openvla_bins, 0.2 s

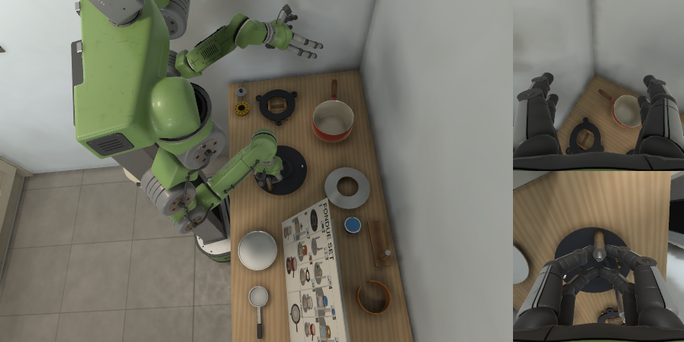R 51 17 1273, 11 39 91, -96 -19 20, 10, tips 18 -11 146, 18 15 145, -18 4 145, -18 -5 145. L 153 -439 1126, 78 -18 61, 48 78 -39, 126, tips 18 74 147, 18 -74 147, -18 -74 147, -18 74 147. Base. Camera 2040, -11 -39 -91

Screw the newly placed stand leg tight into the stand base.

130 129 127 131 139 154 0 128 128 128 128 128 128 128 128 128 128 128 128 128 128 128 128 128 128 255 128 128 128 128 128 128 128 128 128 128 128 128 128 128 128
